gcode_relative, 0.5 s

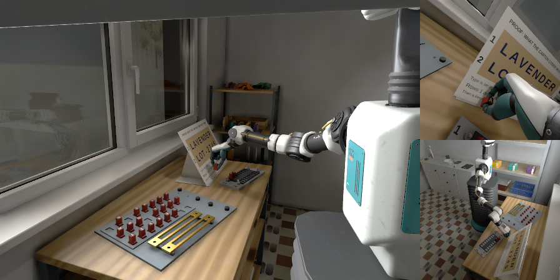R 468 -727 94, 14 -4 -99, 94 -30 15, 5, tips 15 32 125, 16 59 126, 6 44 69, -10 41 62, -21 40 56. Base. Camera 280 516 544, 17 -95 -25, -98 -18 2

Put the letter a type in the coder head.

G91 G1 X-0.8 Y-1.6 Z-0.9 A0.0 B0.0 C0.0 S0.0
M100 (base) -13.9 -48.7 -5.3
